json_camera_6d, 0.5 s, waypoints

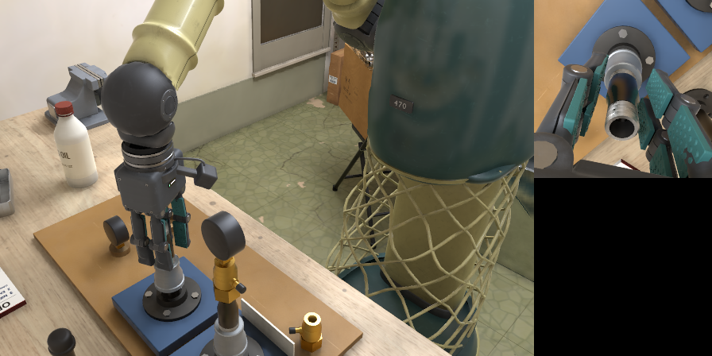R -150 97 697, 0 82 57, -34 54 -77, 39. Base. Camera 620, 0 -83 -56
{"arm": {"position": [-0.150, 0.097, 0.697], "rotation": [0.940, 0.193, -0.282, -0.342, 0.536, -0.772], "gripper": 0.039}, "base": [0.000, 0.000, 0.000]}

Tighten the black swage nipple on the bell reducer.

{"arm": {"position": [-0.150, 0.097, 0.697], "rotation": [0.805, -0.342, 0.485, 0.594, 0.457, -0.663], "gripper": 0.039}, "base": [0.000, 0.000, 0.000]}
